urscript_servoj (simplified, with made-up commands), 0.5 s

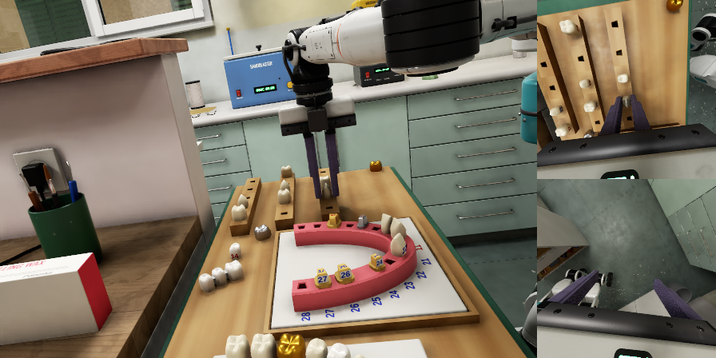R joints 148 62 -127 98 -64 102 -150, 407 -375 261, 0 0 -100, 0 -100 0, 128. L joints 75 87 -76 116 89 -90 -19, 356 422 53, 0 0 -100, -74 -68 0, 20. Torso joints 354. Base. Camera -113 957 322, 72 -62 -31, -68 -72 -16
right: servoj([2.5751, 1.0777, -2.2186, 1.7087, -1.1123, 1.7834, -2.6106])
right: rq_move(0)
left: servoj([1.3145, 1.5229, -1.3322, 2.0278, 1.5548, -1.5631, -0.3257])
left: rq_move(215)
set_torso([0.354])
set_base([0.000, 0.000, 0.0000])

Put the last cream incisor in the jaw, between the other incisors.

left: servoj([1.3332, 1.5240, -1.3095, 2.0294, 1.5733, -1.5990, -0.3250])
left: rq_move(240)
set_base([0.000, 0.000, -0.0003])
